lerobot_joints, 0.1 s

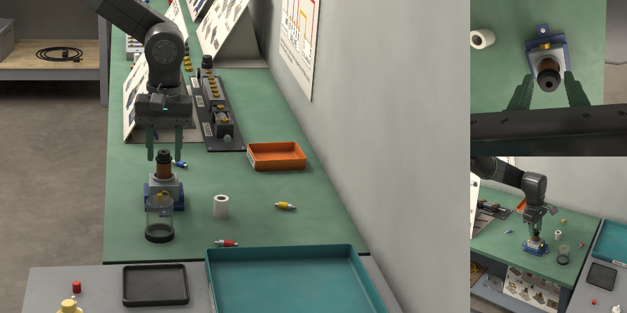R joints 5 35 89 0 55 -86, 529 -106 107, 0 0 -100, -99 15 0, 43. Torso joints 466. Base. Camera 395 -1542 752, 17 90 -41, 98 -17 4
{"j1.pos": 4.9, "j2.pos": 35.1, "j3.pos": 89.5, "j4.pos": -0.1, "j5.pos": 55.3, "j6.pos": -86.1, "grip.pos": 39, "t1.pos": 465.9, "forward.pos": 0.0, "left.pos": 0.0, "turn_left.pos": 0.0}

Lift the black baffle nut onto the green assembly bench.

{"j1.pos": 4.9, "j2.pos": 35.1, "j3.pos": 89.3, "j4.pos": -0.1, "j5.pos": 55.6, "j6.pos": -58.7, "grip.pos": 39, "t1.pos": 465.8, "forward.pos": 0.0, "left.pos": 0.0, "turn_left.pos": 0.0}
